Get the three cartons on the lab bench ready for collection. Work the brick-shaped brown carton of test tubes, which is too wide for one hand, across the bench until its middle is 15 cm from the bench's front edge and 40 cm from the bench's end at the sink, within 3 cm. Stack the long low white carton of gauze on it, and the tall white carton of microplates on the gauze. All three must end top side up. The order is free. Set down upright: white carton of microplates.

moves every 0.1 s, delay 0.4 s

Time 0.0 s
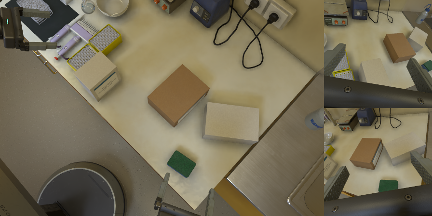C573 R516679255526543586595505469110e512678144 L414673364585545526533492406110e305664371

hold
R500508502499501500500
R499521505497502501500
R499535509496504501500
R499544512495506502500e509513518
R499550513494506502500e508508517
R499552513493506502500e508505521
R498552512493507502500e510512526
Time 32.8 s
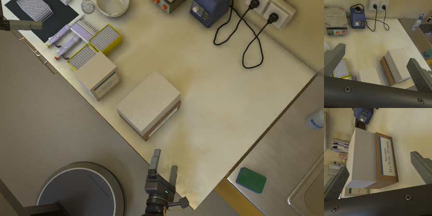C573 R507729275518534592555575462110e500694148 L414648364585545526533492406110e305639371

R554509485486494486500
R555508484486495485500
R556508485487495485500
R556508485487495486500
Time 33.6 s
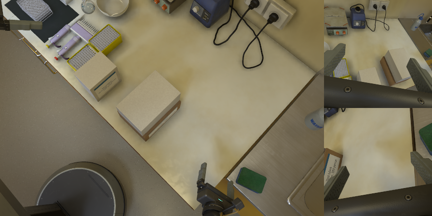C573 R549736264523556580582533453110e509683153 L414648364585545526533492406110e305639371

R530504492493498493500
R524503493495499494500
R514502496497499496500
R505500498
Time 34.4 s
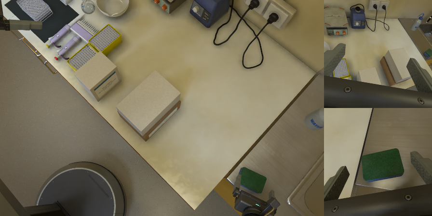C573 R580740257532566568591500458110e515680166 L414648364585545526533492406110e305639371

R504528508
R505535510500501500500
R506531510
R505526509
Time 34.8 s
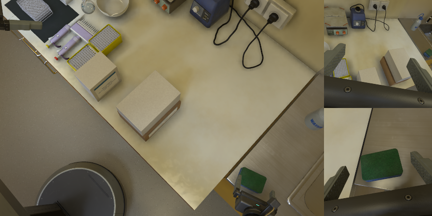C573 R580740256532566568591500458110e515680166 L414648364585545526533492406110e305639371

R503519509
R502511506
hold
hold
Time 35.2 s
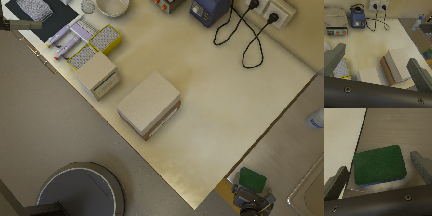C573 R582753260532566567590500457110e514687175 L414648364585545526533492406110e305639371

R500499499500500500466
hold
hold
hold
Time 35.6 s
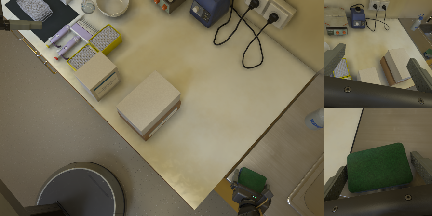C573 R583757262532566567590500457110e514689179 L414648364585545526533492406110e305639371

hold
R500501500
hold
hold
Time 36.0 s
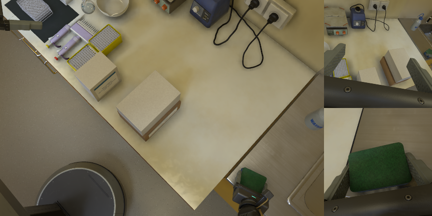C573 R583757262532566567590500457079e514689178 L414648364585545526533492406110e305639371

hold
R499487501
R494475502
R479475505500502500500
R462487508500503500500
R451497511500503500500
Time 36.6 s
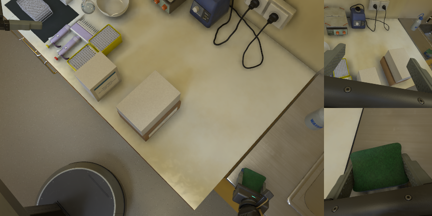C573 R582757262532566567590500457078e514688178 L414648364585545526533492406110e305639371

R449500512500503500500
R448503512500503500500
R447503512500503500500
R447503512500503500500
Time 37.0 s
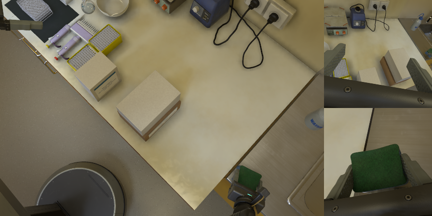C573 R572749264535567566589499454078e513687168 L414648364585545526533492406110e305639371

R448503512500503500500
R448503512501503501500
R448503513501503501500
R450503512500503500500
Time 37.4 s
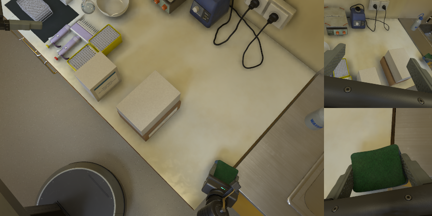C573 R551750269538567564587499450078e510690164 L414648364585545526533492406110e305639371

R455504511500503500500
R467509508
R479514505500501500500
R491519502
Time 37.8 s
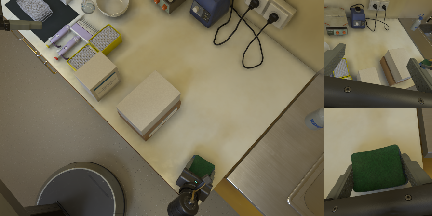C573 R531751274540566563584500446078e506697165 L414648364585545526533492406110e305639371

R497520500500500500532
R500514499
hold
hold
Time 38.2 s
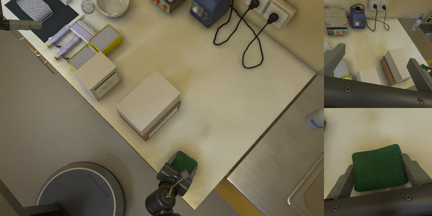C573 R518755276542567562583500444078e502703167 L414648364585545526533492406110e305639371

hold
hold
hold
hold
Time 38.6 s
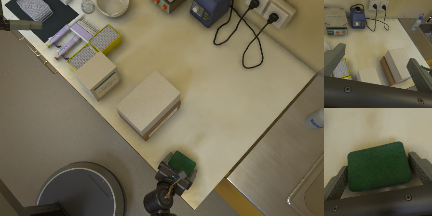C573 R518760276542567562583500444110e501705167 L414648364585545526533492406110e305639371

R498488498
R496476494
R494464489
R493462483
R493466474
R494475467
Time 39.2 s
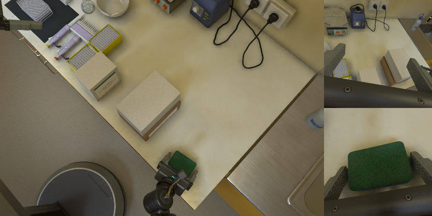C573 R518759276542567562583500444110e501704167 L414648364585545526533492406110e305639371

R496484467
R497489472
R498494484
hold
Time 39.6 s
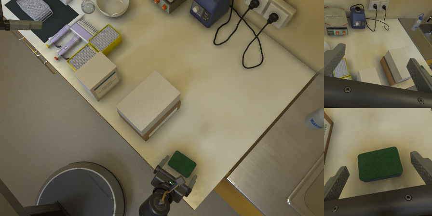C573 R515743268542566562583500444110e506693157 L414648364585545526533492406110e305639371

hold
hold
hold
L501513498500499500500
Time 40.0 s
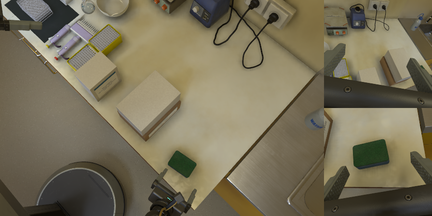C573 R514739258542567562583500444110e506687151 L414648364585545526533492406110e305639371

L501528497500498501500
L502542497500498502500
L502550498499497502500
L503555497499497502500
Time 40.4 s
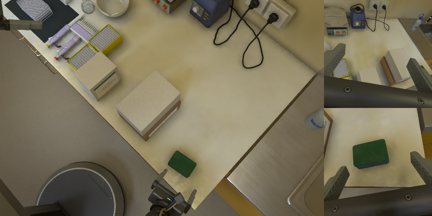C573 R514739258542567562583500444110e506687151 L414648364585545526533492406110e305640371

L503556495499496502500
L504556493500495502500e508519502
L504555492499494503500e513514503
L505554491499492505500e528512507
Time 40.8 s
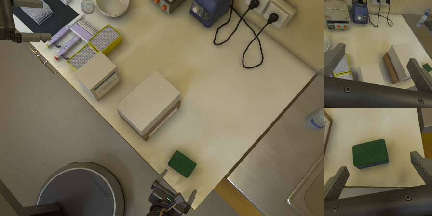C573 R514739258542567562583500444110e506687151 L415666363583548529537492407110e306648372

L507553489498491506500e545514509
L508545488498491506500e558505509
L508538489498491506500e571492508
L508531489499491505500e586473504
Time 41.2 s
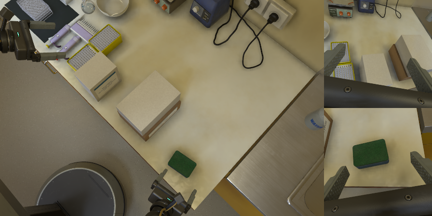C573 R514739258542567562583500444110e506687151 L417688361579551534544492411110e312656373

L507528489499492505500e599453494
L507523490499493505500e611437479
L505520495500492505500e616433459
L504517498500492505500e607445445
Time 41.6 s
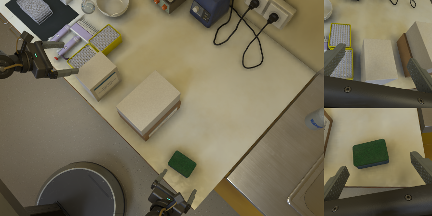C573 R514739258542567562583500444110e506687151 L420706356570558542555493417110e339654376

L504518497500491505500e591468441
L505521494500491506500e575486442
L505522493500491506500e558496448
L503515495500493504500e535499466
